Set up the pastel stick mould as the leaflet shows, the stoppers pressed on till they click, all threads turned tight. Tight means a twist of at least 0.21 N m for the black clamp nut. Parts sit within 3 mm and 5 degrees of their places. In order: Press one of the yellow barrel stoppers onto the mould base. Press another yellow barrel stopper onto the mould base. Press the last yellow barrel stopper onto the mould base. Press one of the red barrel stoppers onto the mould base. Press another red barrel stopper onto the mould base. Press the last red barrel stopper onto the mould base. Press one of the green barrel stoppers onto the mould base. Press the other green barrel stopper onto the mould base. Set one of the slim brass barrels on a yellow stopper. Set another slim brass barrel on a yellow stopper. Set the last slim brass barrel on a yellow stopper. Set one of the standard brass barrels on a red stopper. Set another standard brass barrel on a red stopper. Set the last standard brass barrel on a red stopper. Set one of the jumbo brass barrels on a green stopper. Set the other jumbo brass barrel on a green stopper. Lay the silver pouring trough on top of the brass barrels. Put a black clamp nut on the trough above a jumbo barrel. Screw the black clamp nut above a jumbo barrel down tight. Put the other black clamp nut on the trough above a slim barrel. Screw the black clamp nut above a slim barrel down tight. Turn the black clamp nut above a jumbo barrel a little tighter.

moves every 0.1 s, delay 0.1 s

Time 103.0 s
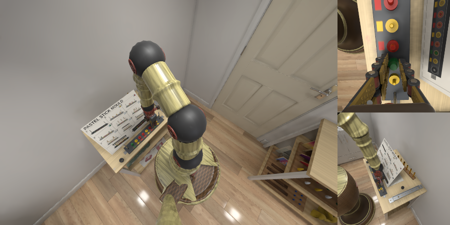C559 R467730363500600500426500567021e485561337

hold
hold
R501497499
R501498499500500500515
hold
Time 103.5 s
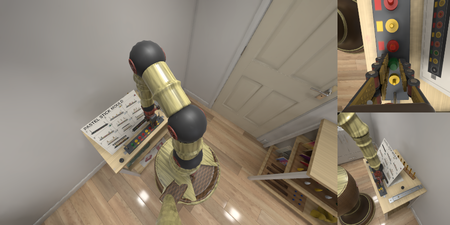C559 R468730362500600500426500567021e486561337

hold
hold
hold
hold
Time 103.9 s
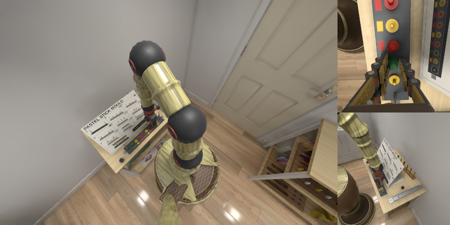C559 R468730362500600500426500567024e485561337

hold
hold
R500497500
R501486500
